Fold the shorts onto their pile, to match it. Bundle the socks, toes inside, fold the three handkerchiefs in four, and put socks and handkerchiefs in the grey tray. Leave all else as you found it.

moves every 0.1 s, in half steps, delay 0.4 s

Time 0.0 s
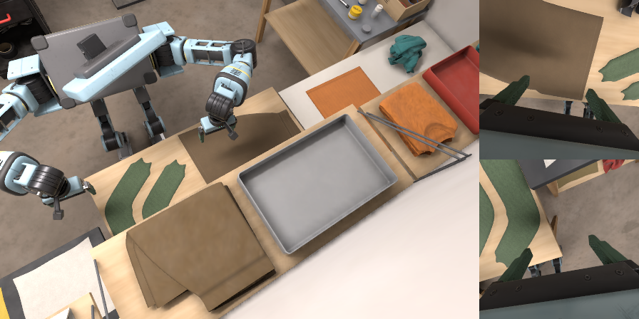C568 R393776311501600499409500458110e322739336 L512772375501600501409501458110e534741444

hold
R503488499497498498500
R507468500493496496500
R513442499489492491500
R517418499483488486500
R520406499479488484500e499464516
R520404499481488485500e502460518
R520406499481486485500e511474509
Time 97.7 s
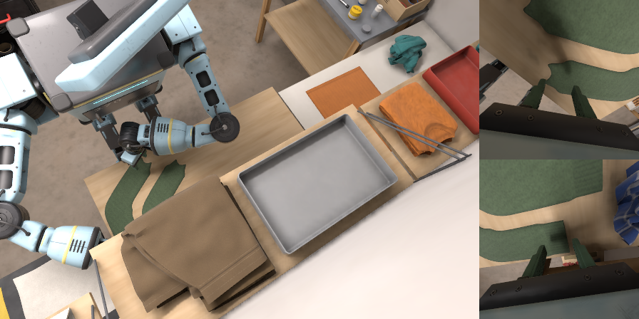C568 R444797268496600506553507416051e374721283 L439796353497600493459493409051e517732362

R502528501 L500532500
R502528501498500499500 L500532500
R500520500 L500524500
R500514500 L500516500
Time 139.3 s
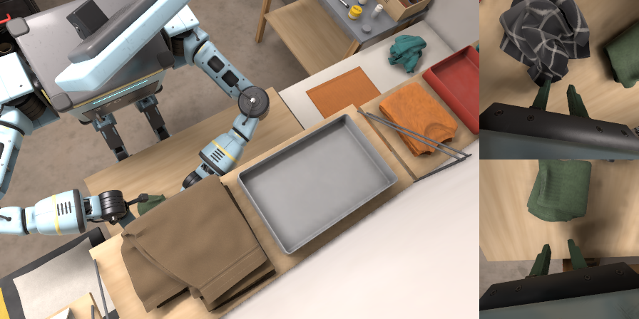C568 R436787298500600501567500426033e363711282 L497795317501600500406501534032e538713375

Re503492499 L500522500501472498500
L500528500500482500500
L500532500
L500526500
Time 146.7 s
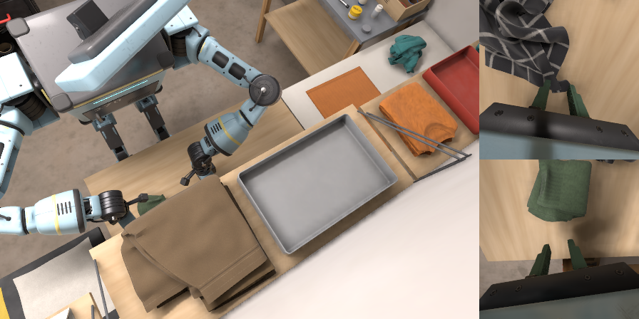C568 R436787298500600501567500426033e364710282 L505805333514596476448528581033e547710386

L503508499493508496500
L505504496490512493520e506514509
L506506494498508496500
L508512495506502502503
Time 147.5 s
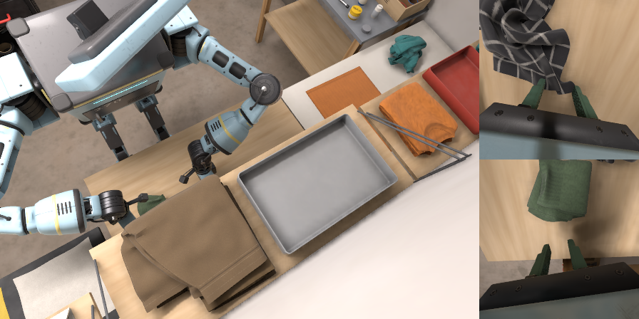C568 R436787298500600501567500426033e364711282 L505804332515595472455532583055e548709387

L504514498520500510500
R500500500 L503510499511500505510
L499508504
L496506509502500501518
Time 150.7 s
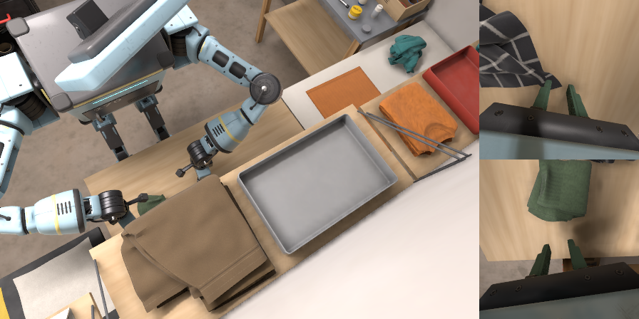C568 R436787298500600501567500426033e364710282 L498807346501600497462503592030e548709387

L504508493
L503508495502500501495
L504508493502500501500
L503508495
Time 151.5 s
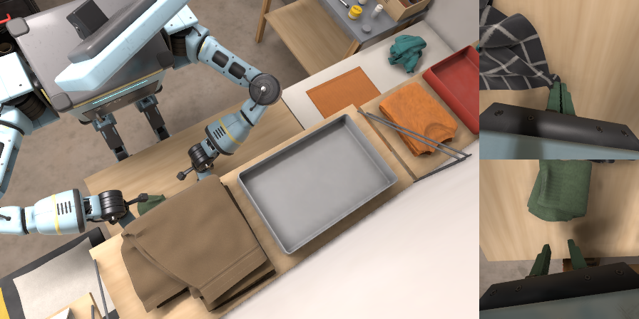C568 R436787298500600501567500426033e364710282 L499807343501600497462503592001e547709386

hold
R516500501500498500500 L503504499502502501500
R533500505500496500500 L503498499501502503500e504494505
R549502508500496500500 L504488501498502506500e507488512
R562502512500494500500 L505480503499502509500
R567502515500494500500 L507478504499504509500
R567502515500494500500 L508478505499504509500
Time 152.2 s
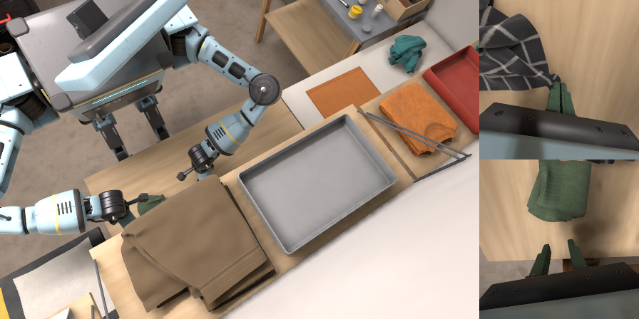C568 R437787298500600500568500426033e365710282 L499806343501600498463502593001e547709386

R567504515498494499500 L511480505497504508500
R565506514498494499500 L514482504497504508500
R565510514500494500500 L517484504498504511500
R565516514500494500500e567508518 L522484503498504511500
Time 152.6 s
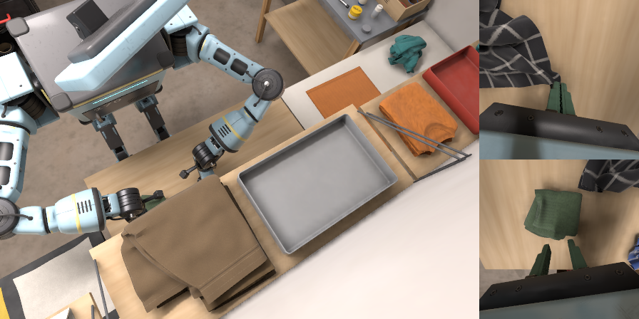C568 R450787300500600501571501429033e378712282 L500803344495600497464501593001e550706390

R564520516500494500500 L527486503496504509500
R561520513498494499500 L527488503496504509500
R549518513 L522490503497504508500
R535516509500498500500 L516494501
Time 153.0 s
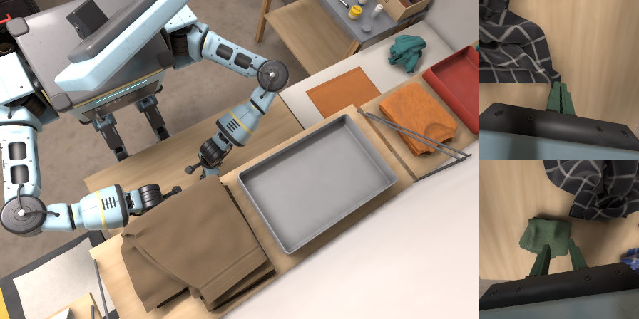C568 R465789303500600500574501433033e392714285 L503799345488599495467500594001e553705397

R518508502500498500500 L510496499499500502500
hold
R500500500
hold
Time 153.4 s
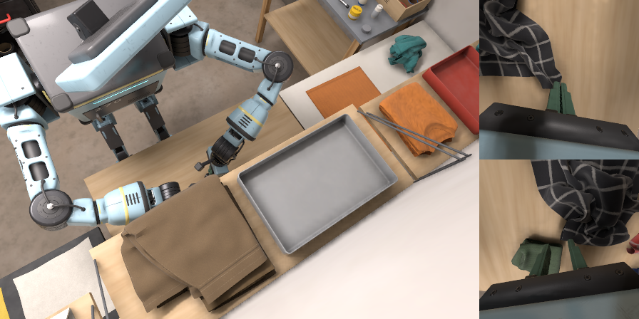C568 R478793307500600500576500435033e405717290 L509796346481598494470500595001e557705405

R497498501501500498503 L500498500e498492496
R484488499503504495500 L500484500501500503500
R467476495508508491507 L499466497498498506500
R445460493513512487500 L497444493496494509500
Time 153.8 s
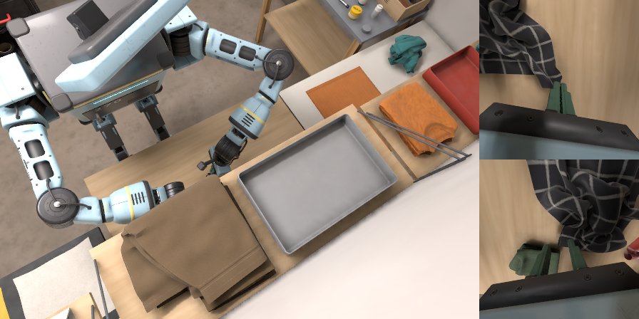C568 R480794307500600500577500436033e408718291 L510795346480598493470501595001e557705406

R432448491518516483507 L497424491495492511500
R432448491520518480500e382484473 L497414491496490514500e506470535
R439452491520518480500 L494410491496490514500e504466534
R447458489518514483500 L490406489495492516500
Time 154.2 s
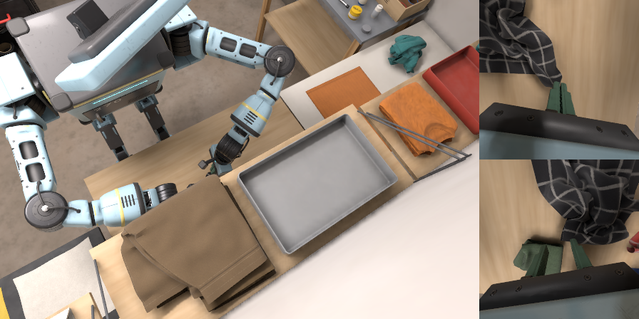C568 R475790307505600504574499433043e402717288 L510790345477597492469500595001e557703408

R453466488515510484500 L490402486493490517500
R459472490513508484500 L488404485493490517500
R463472488513508484500 L484400485492490516500e497476522
R466474490513508484500 L480402482492490516500e496470517
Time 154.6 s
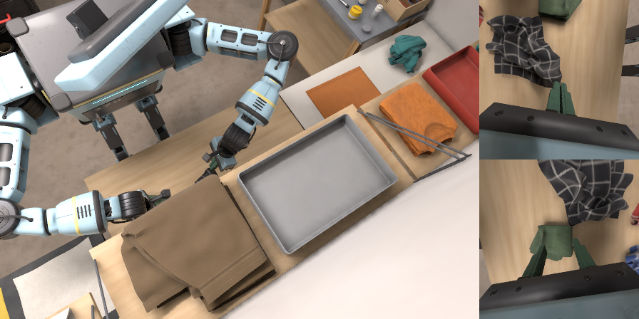C568 R460779304521596517565499424050e377714282 L508771343469594486462501592001e559697415

R468476491513508484500 L479402481492492516500e497476512
R471476490510508485500 L479402481492492516500e494474506
R472480491512506486500 L479406481493490517500
R472476491513506484500 L479404481493492514500
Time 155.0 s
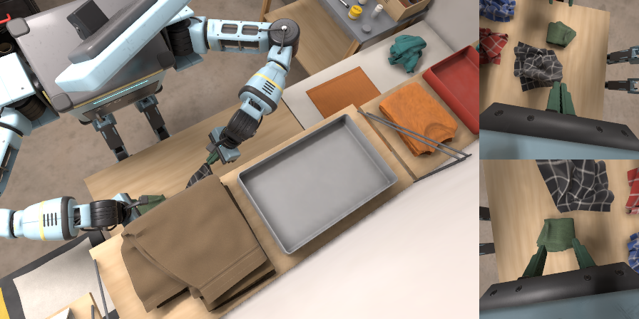C568 R451772302534591524559500420050e358714283 L505749340458588477454501589001e559692422

R472474491512504482500 L480404480494494513500
R472474491512502482500 L478404479494498513500e489470488
R475474491513502480500 L478404479493500510500e487466484
R476474494513500480500 L479406477495500508500e486468481
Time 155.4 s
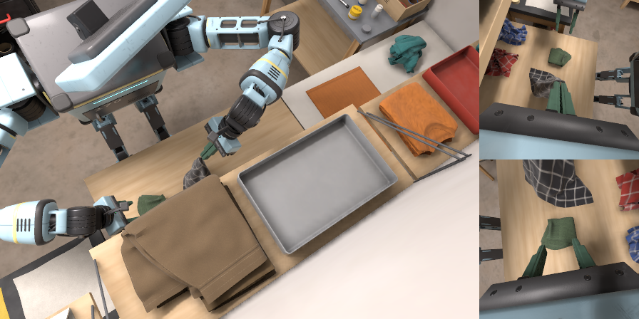C568 R445767300545584530555500416050e344715286 L501727335450581469448500585001e558686423

R476474494512500482500 L479410477495500508500e484468477
R480480494510500485500 L482428481495500508500
R487484494508500488500 L487446487496500507500
R494492498 L495474492
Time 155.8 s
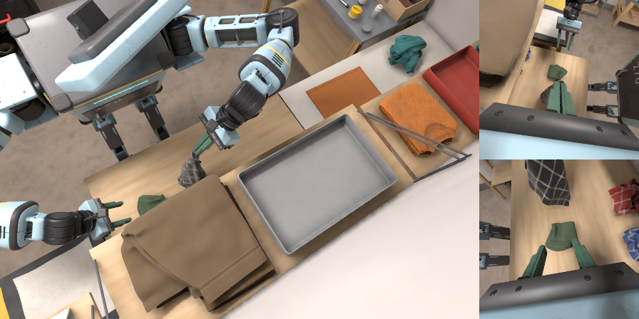C568 R439761298558573536553500415050e333716291 L496705331444575465447500585001e556680421

L499492497
L500500500
hold
hold
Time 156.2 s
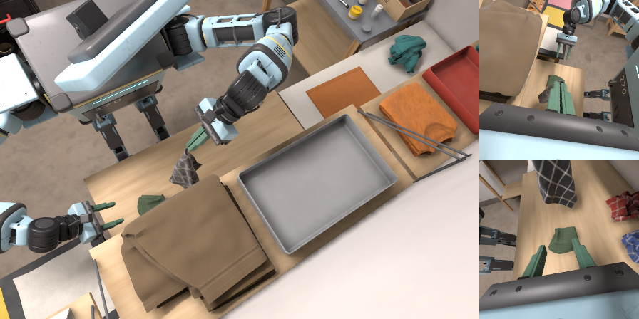C568 R435757296565564541553500415050e326716296 L492691327441571462447500585001e553675417

hold
hold
hold
B499502500
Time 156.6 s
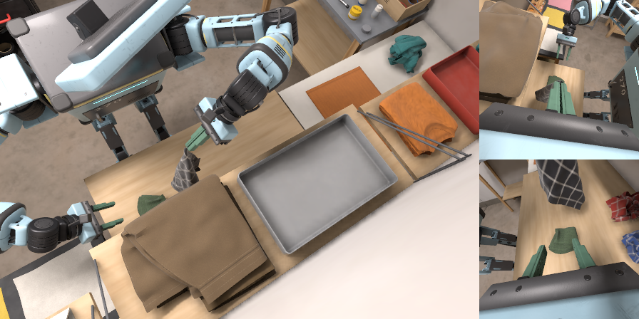C568 R435757297565564541553500415050e325716296 L492691327440571462447500585001e553674416

B498504500
B497507500
B496510500
B495513500
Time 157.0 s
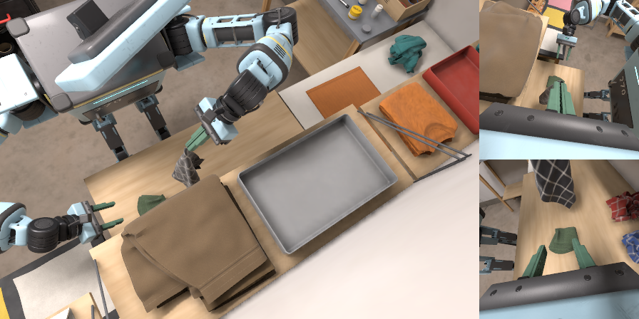C568 R435757297565564541553500415050e325716296 L492691327440571462447500585001e553675416

B493516500
B492519500
B490522499
B489524499
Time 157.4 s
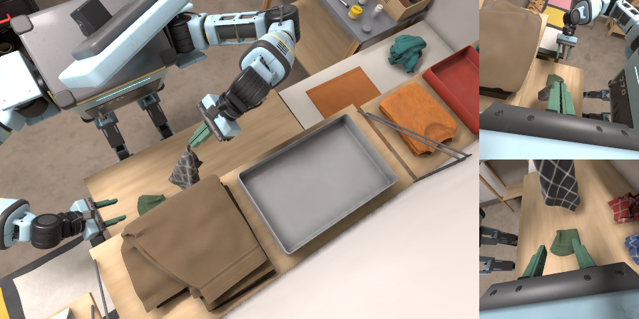C568 R437757300565564541553500415050e327716298 L495691330441571462447500585001e554675419

B489526500
B488528500
B487531500
B486533500
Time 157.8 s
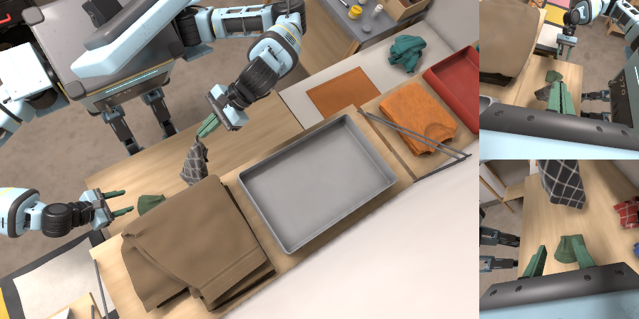C568 R442757308565564541553500415050e332716306 L500691338440571462447500585001e559675426

B485534499
B484535499
B484537500
B484538500
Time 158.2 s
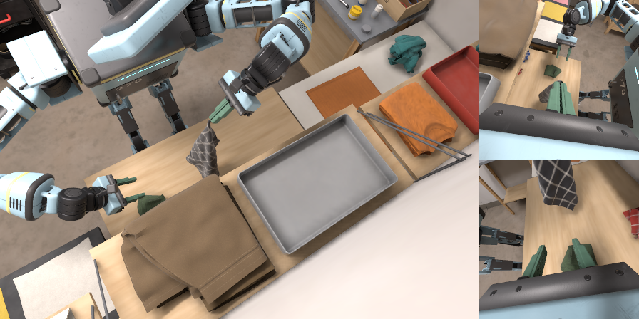C568 R450757319565564541553500415050e340716317 L508691349440571462447500585001e567675437

B484538499
B483538499
B483538500
B483539500
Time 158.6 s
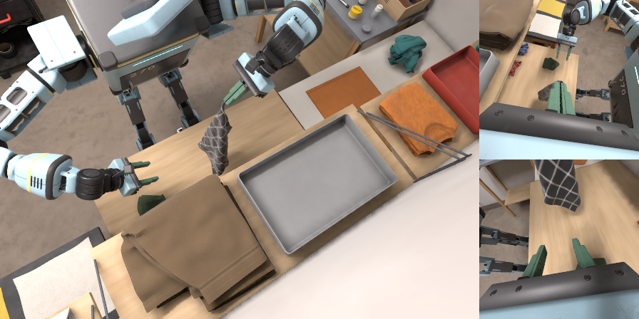C568 R460757334565564541553500415050e349716331 L518691364440571462447500585001e577675451

B484539499
B484538499
R501500498 B484536500
B485535500
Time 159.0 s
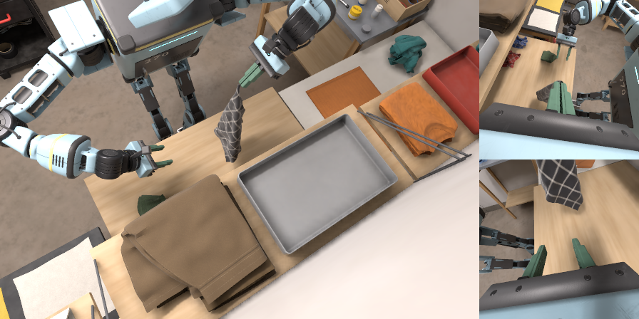C568 R470757349565564541553500415050e360716347 L528691379440571462447500585001e587675466

B486534500
B486533499
B486530499
B487528500
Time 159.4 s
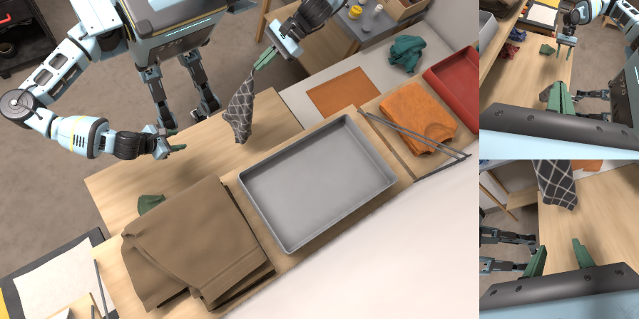C568 R481757364565564541553500415050e370716362 L539691394440571462447500585001e598675481

B489526500
B490524500
B491522500
B492519500
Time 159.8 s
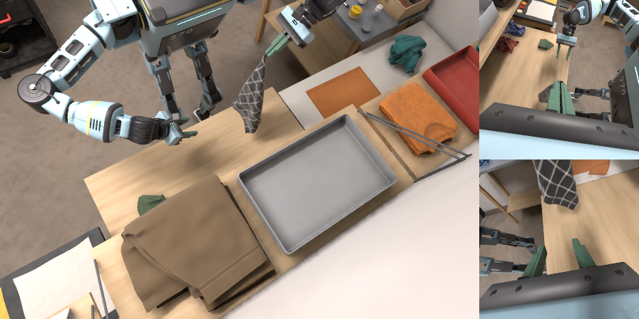C568 R490757377565564540553500415050e379716375 L547691407440571463447500585001e607675494

B493516499
B494513500
B495510500
B497507500
